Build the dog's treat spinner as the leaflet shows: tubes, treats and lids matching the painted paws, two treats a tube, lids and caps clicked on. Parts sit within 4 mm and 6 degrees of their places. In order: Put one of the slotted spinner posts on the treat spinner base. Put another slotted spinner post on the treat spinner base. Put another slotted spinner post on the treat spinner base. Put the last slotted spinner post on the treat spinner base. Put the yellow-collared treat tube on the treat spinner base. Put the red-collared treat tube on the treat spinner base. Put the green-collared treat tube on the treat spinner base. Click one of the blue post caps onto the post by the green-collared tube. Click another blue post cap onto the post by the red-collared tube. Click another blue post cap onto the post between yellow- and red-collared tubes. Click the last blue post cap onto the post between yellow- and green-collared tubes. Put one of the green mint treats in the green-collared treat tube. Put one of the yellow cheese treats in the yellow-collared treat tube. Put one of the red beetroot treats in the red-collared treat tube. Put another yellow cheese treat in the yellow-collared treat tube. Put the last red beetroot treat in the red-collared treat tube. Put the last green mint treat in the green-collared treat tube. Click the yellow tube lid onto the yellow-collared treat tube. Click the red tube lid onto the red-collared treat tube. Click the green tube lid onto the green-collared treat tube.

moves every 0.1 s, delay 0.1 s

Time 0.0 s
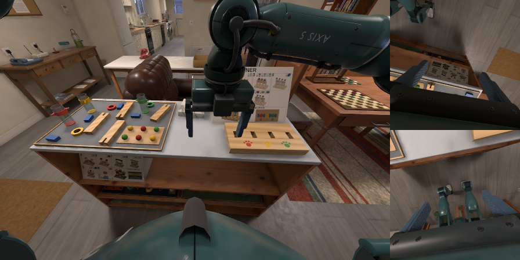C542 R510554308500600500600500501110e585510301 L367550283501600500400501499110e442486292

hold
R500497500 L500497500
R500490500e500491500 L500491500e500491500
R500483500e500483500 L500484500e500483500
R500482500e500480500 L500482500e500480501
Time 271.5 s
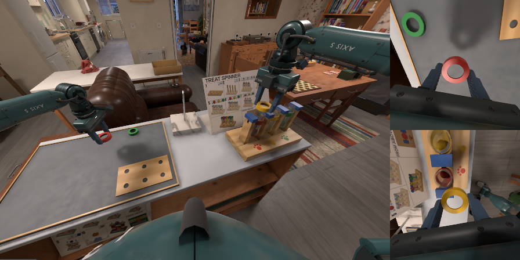C542 R561563353500600500554500416052e604515291 L401600349500600501504501400052e379537278

L563478500499491499500e516490519
L563478500499491499500e519488522
L562478500499491500500e523487524
L563477500499491499500
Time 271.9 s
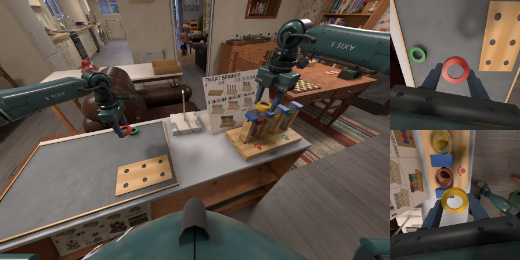C542 R561562353500600500554500416052e604515291 L423591350500600501516501401052e384533284

L563478499499491499500
L563477500499491499500
L562478500499491500500
L563478501500491500500
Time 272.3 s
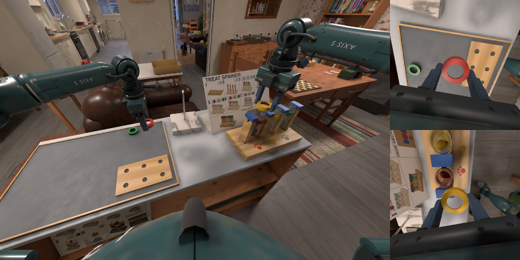C542 R561562353500600500554500416052e604514291 L453580351500600500530500405052e400527298

L563478500500491500500
L563477500500491499500
L562478500500491499500
L561479500499491500500
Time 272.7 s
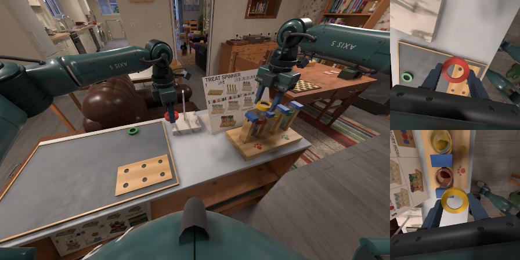C542 R561562353500600500554500416052e604514291 L479571351500600500542500409052e420522306

L560479501500492500500
L555481501500492500500
L541485500500494499500
L526491500500496499500
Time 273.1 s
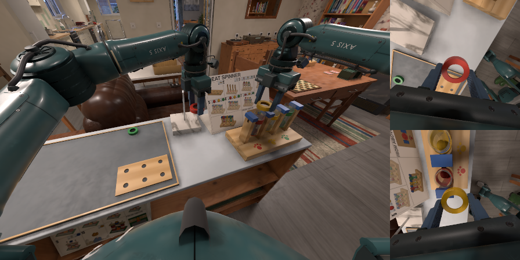C542 R561562353500600500554500416052e604514291 L501563352500600500552500415052e441518308

L512496501
hold
L500500500
hold
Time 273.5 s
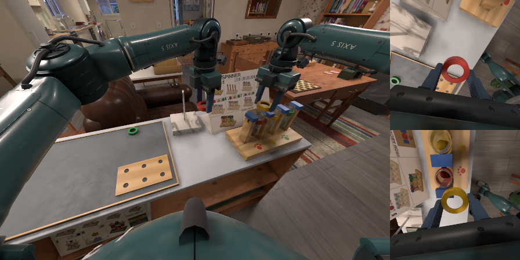C542 R561562353500600500554500416052e604514291 L504562352500600500554500416052e444518308

hold
B502496497
B505490492
B509483487
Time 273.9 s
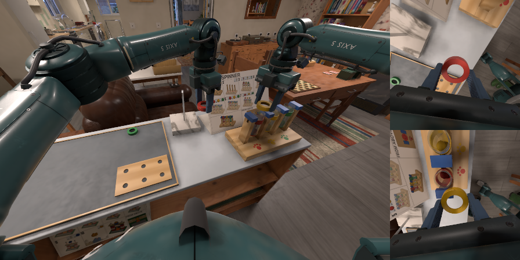C542 R561562353500600500554500416052e604514291 L504562352501600500554500416052e444518308

L502500500500500501500 B512476482
L501500500 B515471478
B517467474
B518465473
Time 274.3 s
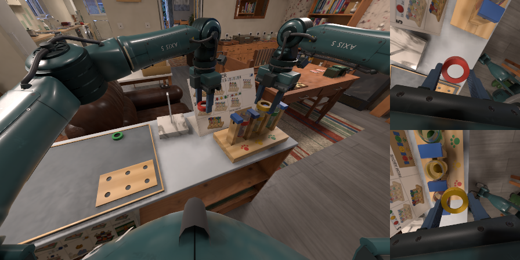C542 R561562353500600500554500416052e604514291 L504562352500600500554500416052e444518308

B518464472
B517465473
B516467475
B514471478
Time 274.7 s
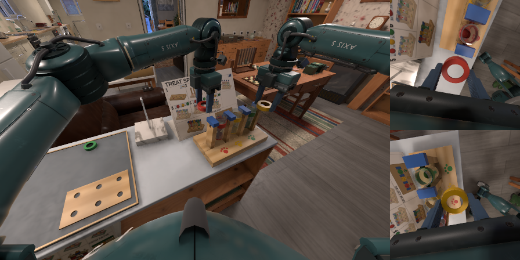C542 R561562353500600500554500416052e604514291 L504562352500600500554500416052e444518308

L499500500 B512477482
B509484487
B505491493
hold
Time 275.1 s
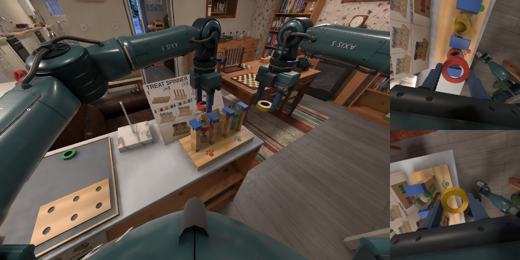C542 R561562353499600500554500416052e603514291 L504562352500600500554500416052e443518308

hold
hold
hold
hold
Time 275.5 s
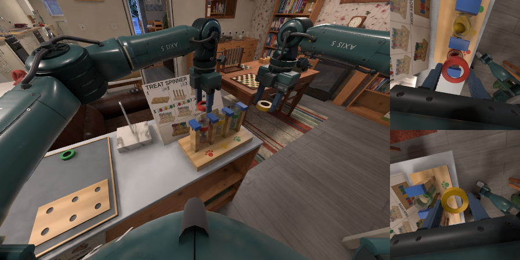C542 R561562353500600500554500416052e604514291 L504562352500600500554500416052e444518308

hold
hold
L500502500502500500500
L500505499504500499500
L499510498507499499500
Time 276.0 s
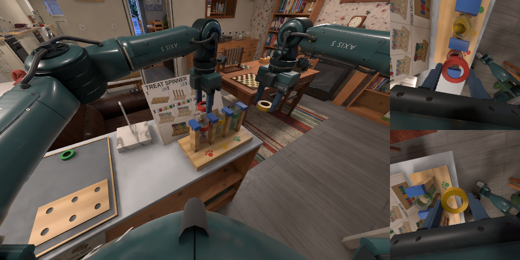C542 R561562353500600500554500416052e604514291 L504563352500600503553503415052e443518308

L498515498510499498500
L499517498512499498500
L499517497512500498500
L499515497509500498500
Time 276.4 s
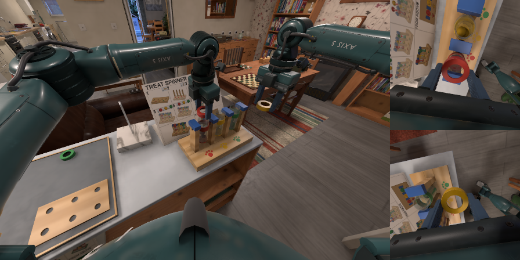C542 R561562353500600500554500416052e604514291 L504570351502598519554515417052e435519308

L499513498505500499500
L500509499502500499500
L500507500501500500500
L500504501
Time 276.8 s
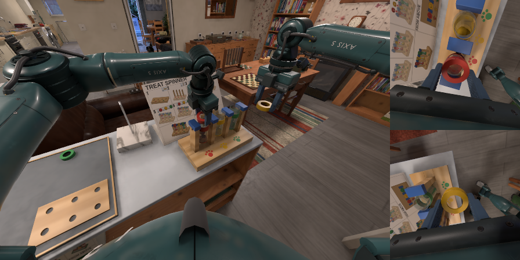C542 R561562353500600500554500416052e604514291 L503574351504597524554518418052e432521308

L500502502
L501500503498500500500
L501501503496500501500
L501502503492500502500
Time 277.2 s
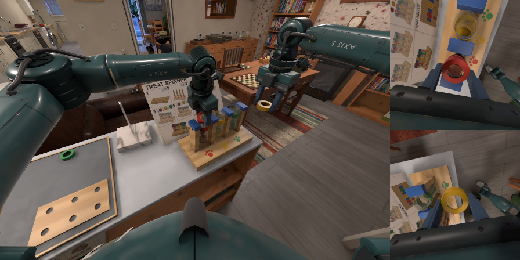C542 R561562353500600500554500416052e604514291 L503575352503598522554517418052e434521309

L500503502489500503500
L500503502487500503500
L500503501488500503500
L500504500491500502500
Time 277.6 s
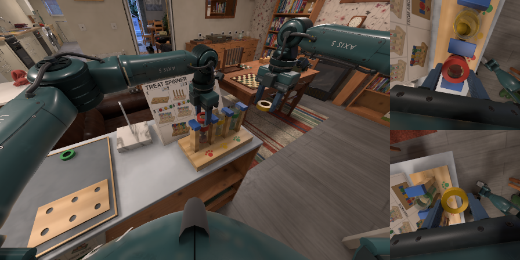C542 R561562353500600500554500416052e604514291 L503576352499600505554504416052e441523309

L500504499
hold
hold
hold
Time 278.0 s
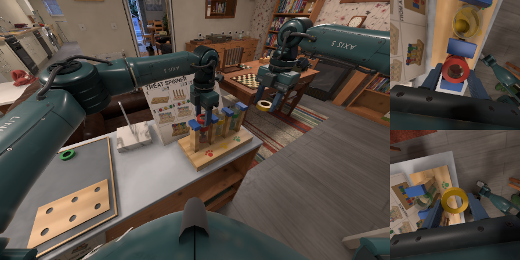C542 R561562353500600500554500416052e604514291 L503577352498600501554502416052e442524310

L500501500
L500502500
L500504500
L500506500
L499508500
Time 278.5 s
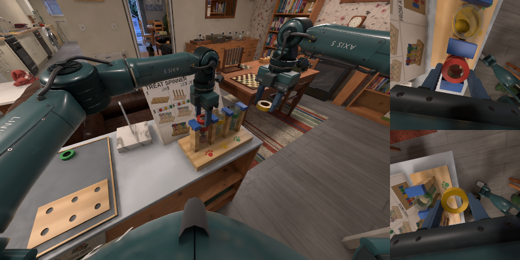C542 R561562353500600500554500416052e604514291 L503578352498600501554502416052e442525310

L499508500
L499510500
hold
L500506500
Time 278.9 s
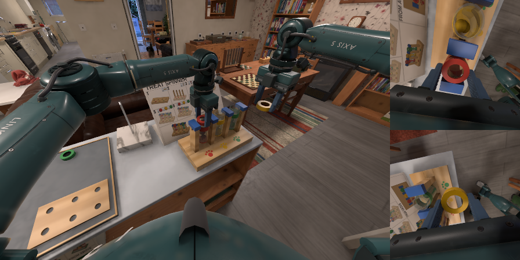C542 R561562353500600500554500416052e604514291 L503579352499600502554502416052e442525310

L500503500
L500499500
L500495500
L500493500
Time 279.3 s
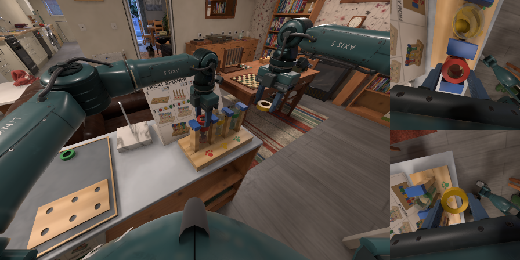C542 R561562353500600500554500416052e604514291 L503578352498600501554502416052e442525310

L500494500
L500497500
hold
hold
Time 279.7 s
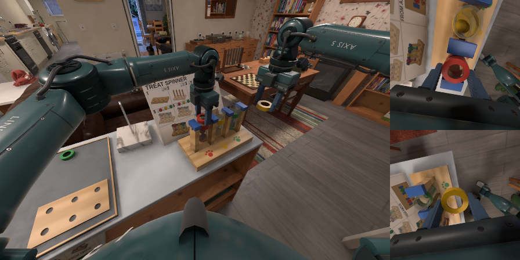C542 R561562353500600500554500416052e604514291 L503577352498600501554502416052e442524309

L500500500
L500501500
L500503500
L500504500
L500504500
L500503500499500500513
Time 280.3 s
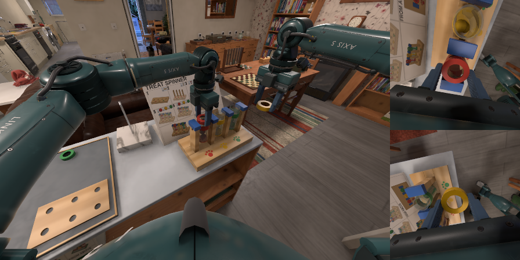C542 R561562353500600500554500416052e604514291 L503578352498600501554502416052e442525310

hold
hold
hold
hold
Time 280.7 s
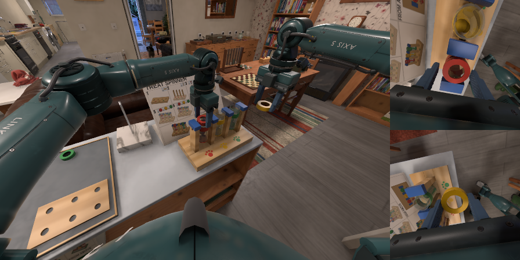C542 R561562353500600500554500416052e604514291 L503578352498600500554501416065e443525310

hold
hold
hold
R499500500 L498497500
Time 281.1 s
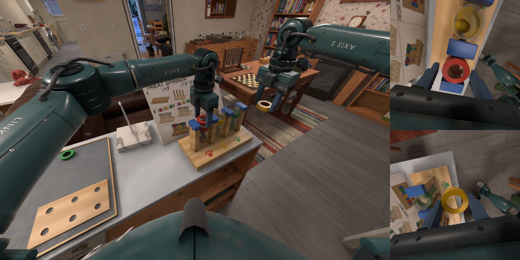C542 R561562353500600500554500416052e604514291 L503578352498600500554501416065e443525310

R493500502 L491488499501501500500
R485500504 L481479499501503500500
R471500508 L461478497500507500500
R458499512 L444483496500510500503
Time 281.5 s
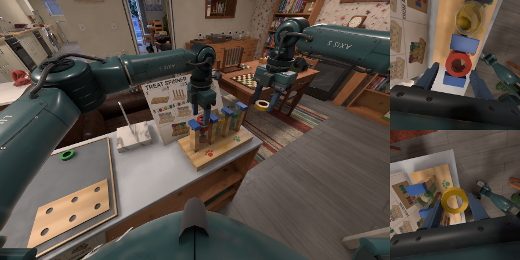C542 R557562354500600500554500416052e600514294 L498573352498600501552502414065e434522309

R448499515 L434486496500512500500
R444499515 L433487495500512500500
R447500515 L434489495500512500500
R452500514501499500500 L435491495500512501500
